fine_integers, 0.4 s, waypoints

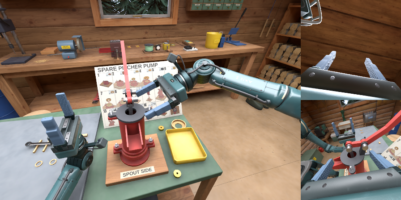R 460 -67 257, -9 92 -38, 99 10 0, 110. L 418 153 301, 0 0 100, 100 6 0, 90. Base. Head -11 34. Camera 116 -18 506, 81 -16 -57, -20 -98 0
46034,-6681,25695,-13980,-15492,-9385,11000,41759,15312,30105,62,10,-15143,9000,0,0,0,-1994,6015

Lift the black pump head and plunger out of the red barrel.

45924,-2374,22795,-13898,-15543,-9346,10100,41791,15389,30118,61,19,-15175,9000,-12,-8,2,-1983,6005
